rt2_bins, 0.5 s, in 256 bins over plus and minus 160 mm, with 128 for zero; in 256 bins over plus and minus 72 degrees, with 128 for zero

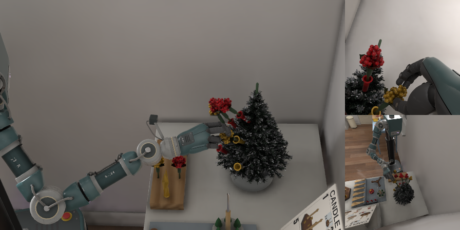R 724 -274 304, 85 20 -48, 52 -26 81, 23, tips 14 30 124, 24 67 125, 7 68 125, -10 43 56, -22 42 51. Camera 465 -1381 1530, 7 70 -71, 98 -17 -6

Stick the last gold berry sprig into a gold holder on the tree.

0 116 125 136 128 128 128 150 129 121 129 128 132 128 128 132 128 128 126 134 127 127 132
